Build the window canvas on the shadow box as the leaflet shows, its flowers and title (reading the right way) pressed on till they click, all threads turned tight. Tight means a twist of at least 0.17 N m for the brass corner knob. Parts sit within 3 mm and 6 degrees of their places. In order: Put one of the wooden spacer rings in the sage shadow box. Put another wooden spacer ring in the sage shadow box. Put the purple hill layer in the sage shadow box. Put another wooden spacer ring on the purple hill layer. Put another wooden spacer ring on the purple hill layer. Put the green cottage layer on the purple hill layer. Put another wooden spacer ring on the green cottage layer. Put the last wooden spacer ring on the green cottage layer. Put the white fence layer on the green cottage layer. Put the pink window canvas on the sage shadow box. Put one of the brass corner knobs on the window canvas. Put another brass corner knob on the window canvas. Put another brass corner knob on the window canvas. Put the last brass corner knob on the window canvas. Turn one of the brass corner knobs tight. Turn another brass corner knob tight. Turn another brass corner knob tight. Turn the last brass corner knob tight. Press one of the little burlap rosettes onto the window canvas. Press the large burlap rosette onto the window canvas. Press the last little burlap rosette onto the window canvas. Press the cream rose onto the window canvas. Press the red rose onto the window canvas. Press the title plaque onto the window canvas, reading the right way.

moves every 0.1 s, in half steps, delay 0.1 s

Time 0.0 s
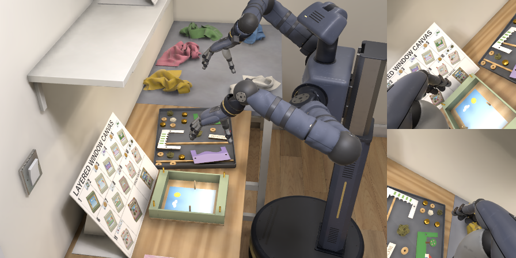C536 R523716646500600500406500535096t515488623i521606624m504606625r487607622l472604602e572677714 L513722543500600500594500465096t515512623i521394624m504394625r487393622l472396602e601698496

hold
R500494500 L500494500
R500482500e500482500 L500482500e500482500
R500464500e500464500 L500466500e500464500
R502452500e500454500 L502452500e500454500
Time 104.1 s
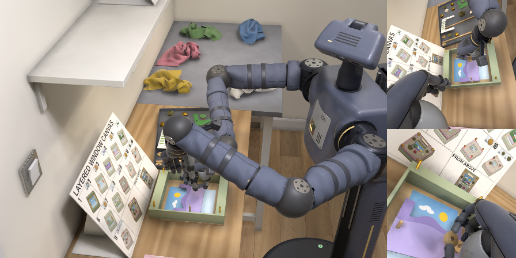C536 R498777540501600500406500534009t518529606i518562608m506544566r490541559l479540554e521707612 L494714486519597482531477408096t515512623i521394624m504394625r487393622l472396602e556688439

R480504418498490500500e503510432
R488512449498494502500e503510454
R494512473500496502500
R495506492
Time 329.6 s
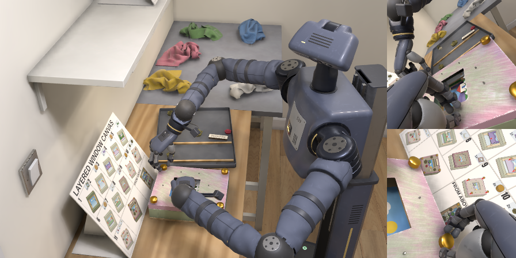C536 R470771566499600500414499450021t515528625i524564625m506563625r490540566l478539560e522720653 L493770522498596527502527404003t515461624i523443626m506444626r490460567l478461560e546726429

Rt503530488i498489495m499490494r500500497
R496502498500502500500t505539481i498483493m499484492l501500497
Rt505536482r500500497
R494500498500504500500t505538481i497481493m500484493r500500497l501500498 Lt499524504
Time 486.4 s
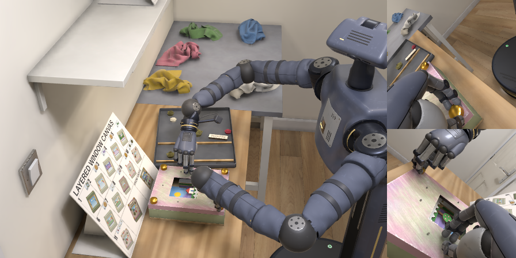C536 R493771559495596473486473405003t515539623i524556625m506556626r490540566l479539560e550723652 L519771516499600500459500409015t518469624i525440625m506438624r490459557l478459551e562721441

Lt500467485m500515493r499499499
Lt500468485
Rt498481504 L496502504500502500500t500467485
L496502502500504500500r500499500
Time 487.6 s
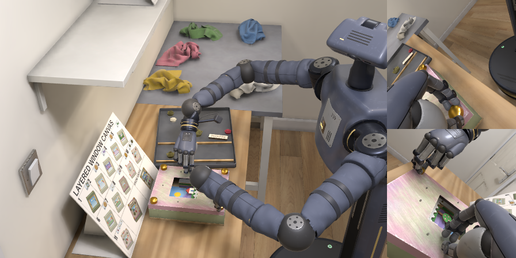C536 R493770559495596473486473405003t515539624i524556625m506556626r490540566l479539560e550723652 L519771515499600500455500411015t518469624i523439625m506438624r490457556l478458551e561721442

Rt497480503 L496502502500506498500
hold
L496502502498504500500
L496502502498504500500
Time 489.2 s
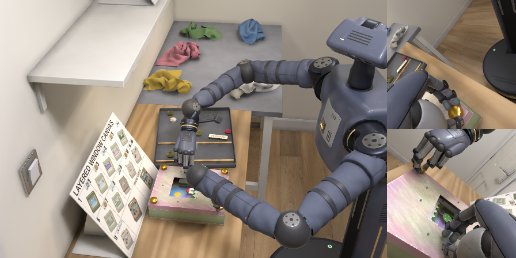C536 R493771559495596473486473405003t515538623i524556625m506556626r490540566l479539560e550723652 L519771515500600500445500417015t517469624i523439625m506438625r490457556l478458551e559721444

L496502502500506500500t495467485i498517494
hold
L496502504500504498500
L496502504500504498500t496468485i496515494
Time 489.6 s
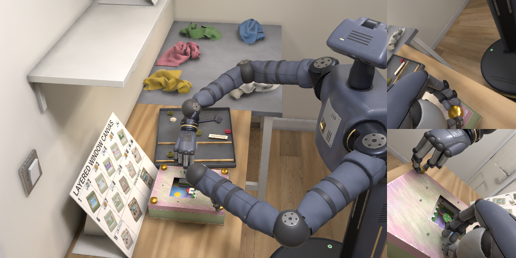C536 R493771559495596473486473405003t515538623i524556625m506556626r490540566l479539560e550723652 L519771515499600500443499418015t516469624i525440625m506438625r490457556l478458551e558721445

L496502504500506500500t495469487i496514495m500515493
Rt498482504
L496502504500504500500t495471487m500514493
Li497514495
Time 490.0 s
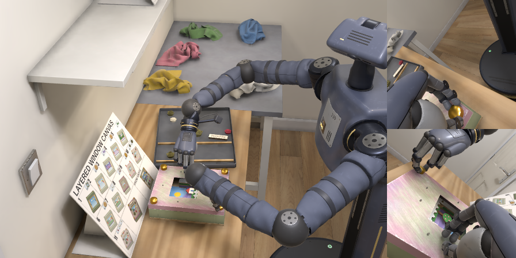C536 R493771559495596473486473405003t515538624i524556625m506556626r490540566l479539560e550723652 L519771515499600500441500420016t516469624i524439626m506438625r490457556l478458551e558721445

Lt495471488m499513494
L496502502t497470487i497514494
Rt498481503 Lt500469487i497515494m499514493
hold
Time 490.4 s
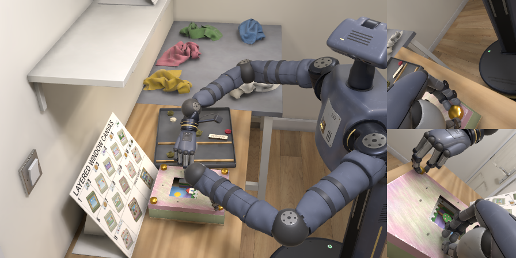C536 R493770559495596473486473405003t515539624i524556625m506556626r490540566l479539560e550723652 L519771515499600500440500420015t511469624i524439625m505438625r490457556l478458551e558721446

L496502502500504500500t502468486i497516494m500516493
Lt502467485i497517493m500516492
L496502502500504500500t503467485
L496502502500506500500
Rt498480503
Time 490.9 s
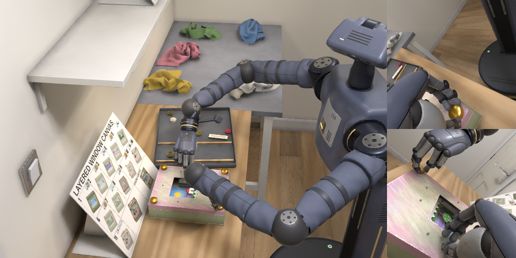C536 R493771559495596473486473405002t515539624i524556625m506556626r490540566l479539560e550723652 L519771515499600500439500421015t512469624i525440625m506438624r490457556l478458551e558721446

L498502502500504498500
L498502502500506498500
Rt497480503
L498502502500504500500
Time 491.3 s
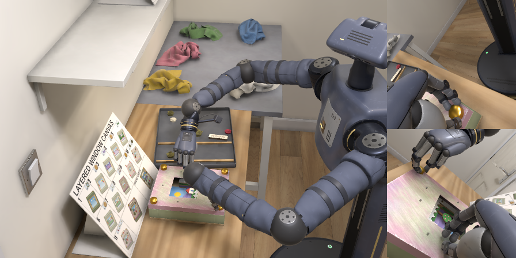C536 R493771559495596473486473405003t516539624i524556625m506556626r490540566l479539560e550723652 L519771516500600500436500423015t513469624i525440625m506439624r490457556l478458551e557721447

Lt503467486m500515493
Rt497480503
hold
L498502502498502500500
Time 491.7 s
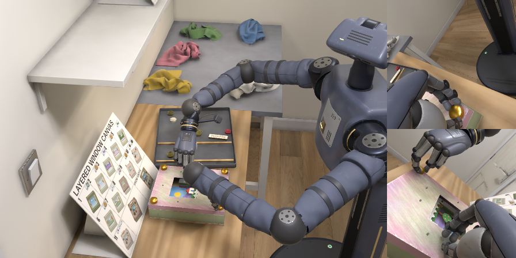C536 R493771559495596473486473405003t516539624i524556625m506556626r490540566l479539560e550723652 L519771516499600501435500424015t514470624i525440625m506439624r490457556l478458551e557721447

Lt502468486m499513493
hold
Lt502469487i495516494m500513494
L496502500500504498500
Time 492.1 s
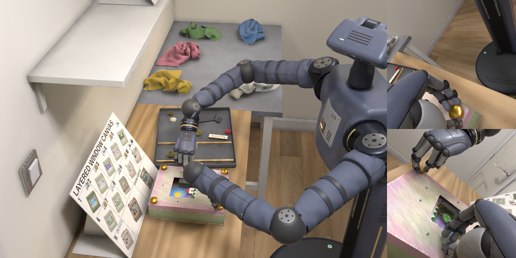C536 R493771559495596473486473405003t515539624i524556625m506556626r490540566l479539560e550723652 L519771516499600500435499424015t514470624i525440625m505439624r490457556l478458551e557721447

Lt503467486i496517493m500513493
Rt497479502 L498502502500504500500
L498502502500504500500
L496502502500504500500
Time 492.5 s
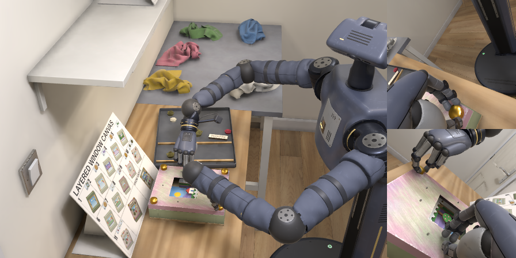C536 R493771559495596473486473405003t515538623i524556625m506556626r490540566l479539560e550723652 L519771516499600500433500426016t514470624i524439625m505439624r490457556l478458551e556721448

Rt497480504 L496502502500504500500
L498502502500506500500
hold
L498502500500504500500
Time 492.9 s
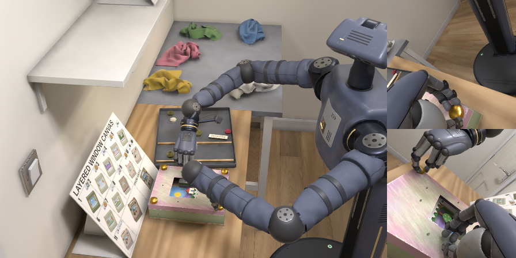C536 R493771559495596473486473405003t515538623i524556625m506556626r490540566l479539560e550724652 L519771516499600500431500428016t515470624i524439625m505439624r490457556l478458551e556721448

L498502500500504500500
Lt502466485i496519492m500514493
Rt497480503
hold
R500528504t497481504
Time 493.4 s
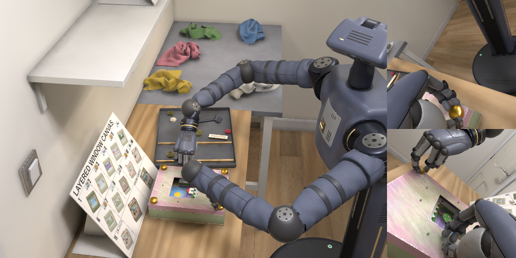C536 R493771559495596473486473405003t515538623i524556625m506556626r490540566l479539560e550723652 L519771516499600500430499429016t515470624i522438625m505439624r490457556l478458551e556721448

Lt502465484i498520492m500515493
L496502500500502498500
L496502500500504498500
L498502500500506500500
hold
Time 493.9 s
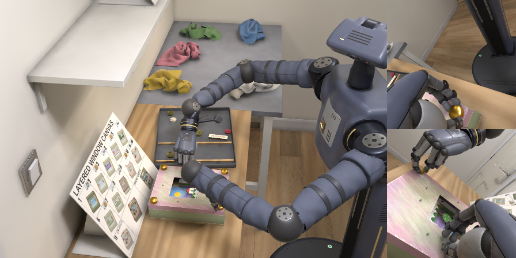C536 R493770559495596473486473405003t515539624i524556625m506556626r490540566l479539560e550723652 L519771516500600500429500430015t515469624i524439625m505439624r490457556l478458551e555721449

L498502500500504500500t502467485m501514493
L498502500500506498500
Rt496480502
L498502498498504500500t500467486i496519492m500512494
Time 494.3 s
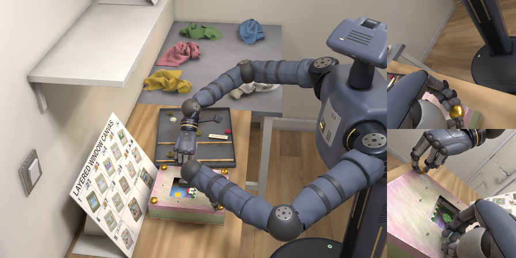C536 R493770559495596473486473405002t516539624i524556625m506556626r490540566l479539560e550723652 L518771516499600500427500432016t516470624i524439625m506440624r490457556l478458551e555721449

L498502498500506500500e496492502
hold
hold
hold
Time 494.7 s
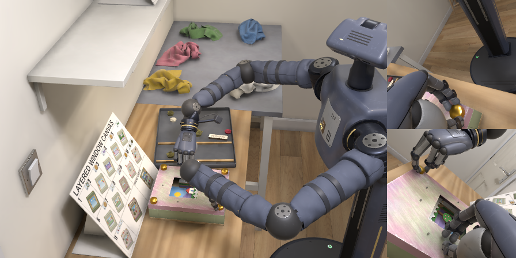C536 R493771559495596473486473405003t515538623i524556625m506556626r490540566l479539560e550724652 L518771516499600501425500434016t517470624i524438626m506439624r490457556l478458551e555720450

L498502498498504500500
L498502498498506500500
L498502498498506498500t498467485
R502528506t496481504 L498502498500506498500
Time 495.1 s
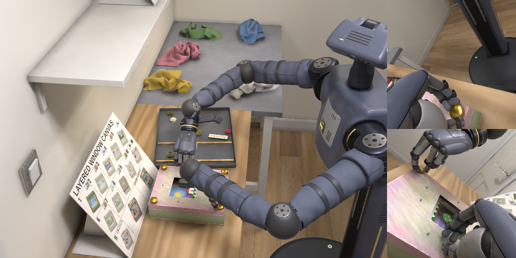C536 R493771559495596473486473405003t515538623i524556625m506556626r490540566l479539560e550724652 L518771516499600500424499435016t517470624i524438626m506439624r490457556l478458551e554720450

hold
L498502500500504500500
R500528504 L498502500498506500500
hold
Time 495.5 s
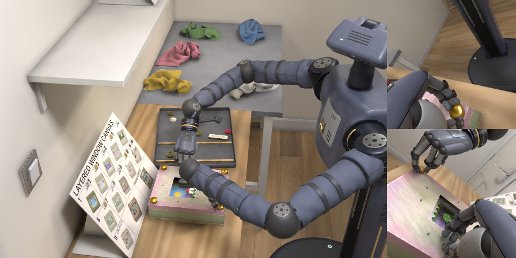C536 R494771559495596473486473405002t515539624i524556625m506556626r490540566l479539560e550724652 L518771516499600501422500437016t517470624i524438626m506439624r490457556l478458551e554720451

Rt497480503 L498502498500506498500
Rt497479503 L498502498500506498500
hold
Lt497466485i497520492m500513494
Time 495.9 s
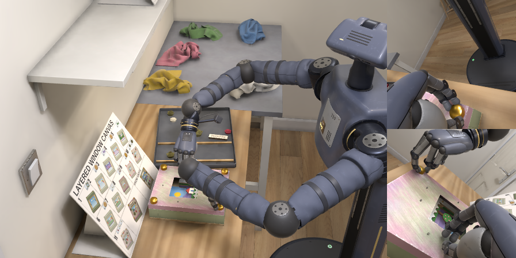C536 R493771559495596473486473405002t515539624i524556625m506556626r490540566l479539560e550724652 L518771516500600501420500439016t517470624i524438626m506439624r490457556l478458551e553720452

hold
hold
hold
R500528504 L500502498498504500500t497468486m499512494
L500502498498506500500
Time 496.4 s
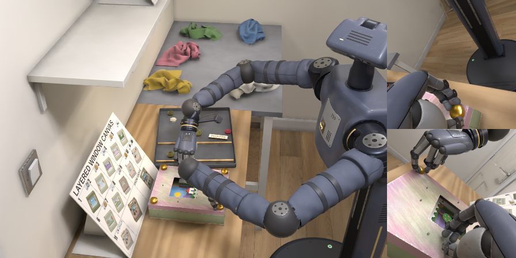C536 R493771559495596473486473405002t515539624i524556625m506556626r490540566l479539560e550724652 L518771516500600501420500439016t516470624i525438626m507439624r490457556l478458551e553720452

Rt497479503 L498502498500506500500
L498502498500506500500
hold
L498502500498506498500
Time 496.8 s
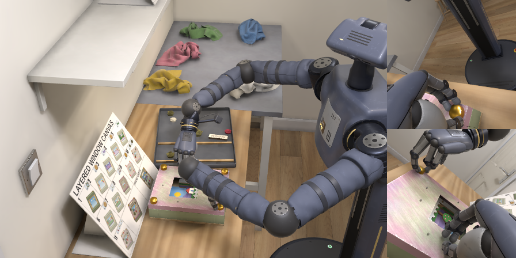C536 R493771559495596473486473405003t515539624i524556625m506556626r490540566l479539560e550724652 L518771516499600501419499442016t516469624i525438625m506439624r490457556l478458551e553720452

Rt497479504 L498502500498506498500
L498502500500506500500
L498502500500506500500
hold
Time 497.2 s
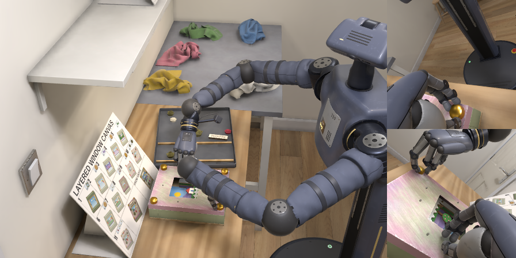C536 R493770559495596473486473405003t515539624i524556625m506556626r490540566l479539560e550724652 L518771516499600500417500444015t512469624i525438626m506440624r490457556l478458551e553720453

Lt502469487
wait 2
L498502498500504500500
Rt496479502 Lt503469487
L498502498500506500500
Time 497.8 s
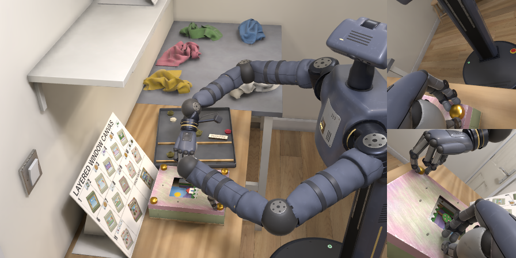C536 R493770559495596473486473405003t515539624i524556625m506556626r490540566l479539560e550724652 L518771516499600500416500446015t512469624i525438626m506440624r490457556l478458551e552720453

hold
L498502498498506498500
Lt504469487
L498502498500506500500
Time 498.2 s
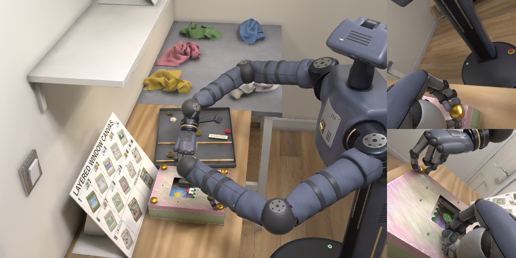C536 R493771559495596473486473405003t515538623i524556625m506556626r490540566l479539560e550724652 L518771516500600500415500448015t513469624i525438626m506440624r490457556l478458551e552720454

hold
L500502498500506500500
hold
Rt497479504
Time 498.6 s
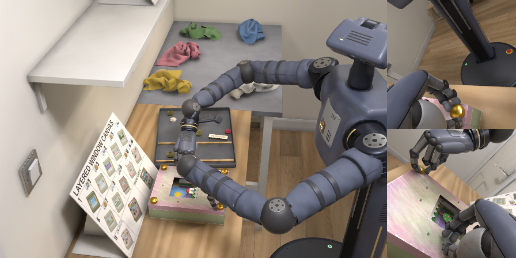C536 R493771559495596473486473405003t515538623i524556625m506556626r490540566l479539560e550724652 L518771516499600501413500451015t514470624i525438626m506440624r490457556l478458551e552720454

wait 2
Lt501483495i497511497m500505498
Lt500501500i500501500m500501500
Lt500501500i500499500m500498500
Lt500502500i501497500m500497500
Lt500502500i500496500m500496500
Lt501505499i500493499m500493500r500501502l500501501
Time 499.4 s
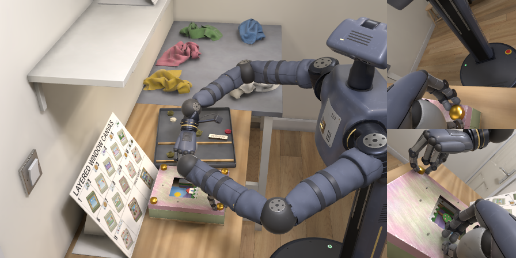C536 R493771559495596473486473405003t515538624i524556625m506556626r490540566l479539560e550724652 L519771516499600500413500451020t514473624i525436626m506438624r490457556l478458551e552720454

Lt501504500m501493501r500500504l501503503
Rt497480503 Lt501502500i499497500r500501504l500501504
Ll501501503
Lr500503504l500499504
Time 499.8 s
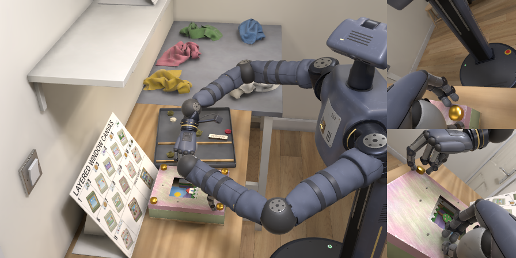C536 R493771559495596473486473405003t515538624i524556625m506556626r490540566l479539560e550724652 L519771516499600500413500451032t515477624i524430625m506430625r490458559l478460554e552720454

Lr500502504l501501504
Lr500501505l501501504
Lr500500502
Lr500500502
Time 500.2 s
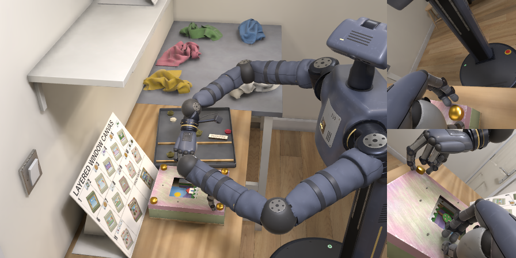C536 R493771559495596473486473405003t515538624i524556625m506556626r490540566l479539560e550724652 L519771516499600500413500451031t515477624i524430626m507430625r490460564l479461558e552720454

hold
Lt500498500i500502500m500501500
Lt501492499i500505499m500504499r500499498l500499499
L494502502500498500500t500497500i500503500m500502500r500499500l500499500
Rt497480503 L494500502500496500500t500501500i500499500
L496500500500474498500m500499500r500500501l500500501
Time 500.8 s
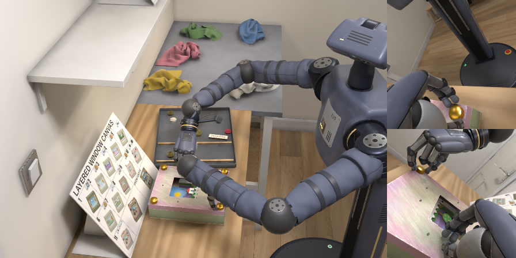C536 R493771559495596473486473405003t515538624i524556625m506556626r490540566l479539560e550724652 L519771516499600500413499451024t515473624i524434625m506433625r490459565l479461559e552720454

L498502500500442498500m500499500
L498504498500422500500e541502439
L496502498500416500500
L496502500500434500500
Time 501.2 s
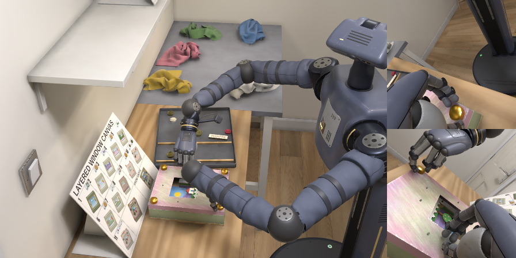C536 R493771559495596473486473405003t515539624i524556625m506556626r490540566l479539560e550724652 L519771516499600500436499424028t515475624i524431625m507432625r490459566l478461560e557721447

L496502502502468500500
hold
hold
L496504500
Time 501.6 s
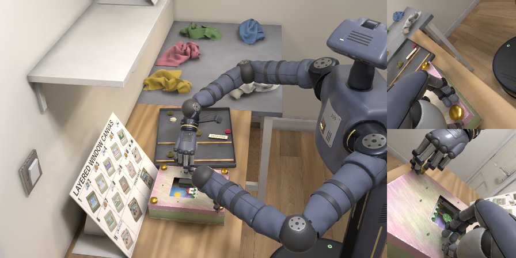C536 R493771559495596473486473405003t515538624i524556625m506556626r490540566l479539560e550724652 L519770516499600500461500408029t515475624i524431625m507431625r490459566l478461560e562721440

hold
Rt498480503 Lt500497500i500504500m500504500
Lt500490500i500505500m500505500
Rt498481504 L496502502i500505500m500505500
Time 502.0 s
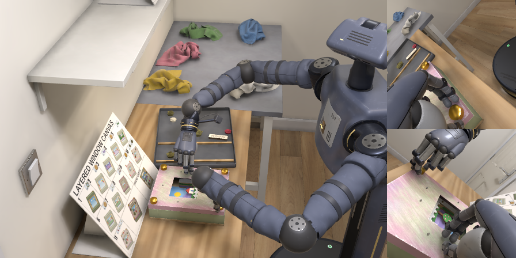C536 R493771559495596473486473405003t515538624i524556625m506556626r490540566l479539560e550724652 L519771516499600500461500408025t515474624i524433626m507433625r490459566l478461560e562721440

Lt500502500i500505500m500505500
Li500503500m499500500
L496502502500502498500t501483495i499507498m499507497r500500499l501500499
Lt503466487i498514494m499514493r500500497l501500497
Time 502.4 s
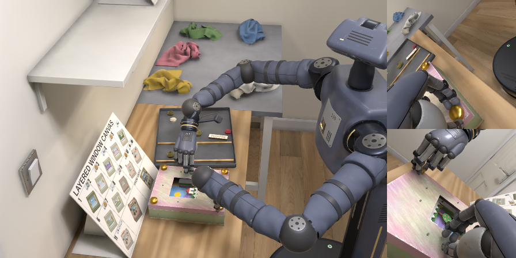C536 R493770559495596473486473405002t515539625i524556625m506556626r490540566l479539560e550724652 L519771516499600500461500408021t515473624i524438626m506437625r490459566l478461560e562721440

L496502500500504500500t505457479i497520491m499519490
Rt498480502 L496502502500506500500t505459480i496521491r500500497l501500497
L496502504500510500500r500500497l500500498
L496502504500514500500l500500498
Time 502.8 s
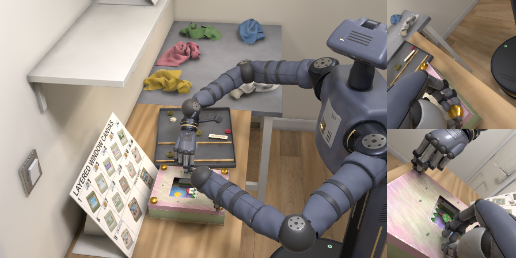C536 R493770559495596474486473405003t515538624i524556625m506556626r490540566l479539560e550724652 L519771515500600500457500410015t514469624i523438625m503439624r490460563l479460556e561721441

L494502504500518500500r500500497l500500498
Rt498481503 L494502504500520500500
Lt505461480r500499497l500499498
L496502504500504500500t504462481m502516492l500499498
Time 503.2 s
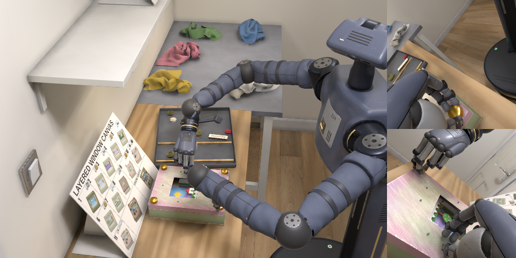C536 R493771559495596473486473405003t515538623i524556625m506556626r490540566l479539560e550724652 L519771515499600500446500416015t516468624i522438625m503440624r490460559l479460554e559721443

hold
Rt498481504 Lt502463482r500499498l500499498
hold
L496502504500502500500i499520492m502515493
L496502504500504498500t501464483r499499499
Rt498481503 L496502504500504498500
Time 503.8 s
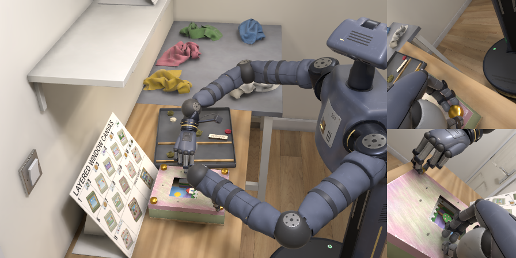C536 R493771559495596473486473405003t515538624i524556625m506556626r490540566l479539560e550724652 L519771515499600500445500416015t516469624i523438625m504439624r490458556l478459551e559721444

L498502502500504500500t500465484i497518493m501514493
L498502502500504500500t499466485i496517493r500499500
L498502502500506500500t499467485m500513493
Rt497481503 Lt498468486i496516494m500513494
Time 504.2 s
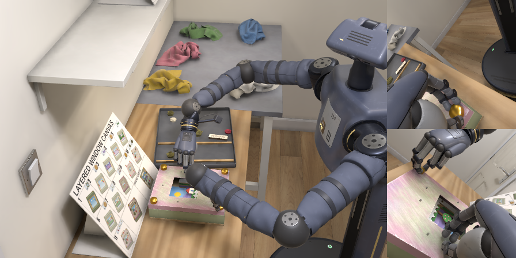C536 R493771559495596473486473405003t516539624i524556625m506556626r490540566l479539560e550724652 L518771516499600500443500418015t517469624i525438625m506439624r490457556l478458551e558721445

L498502500500504498500m500512494
L498502500500506498500
hold
L498502502500506500500
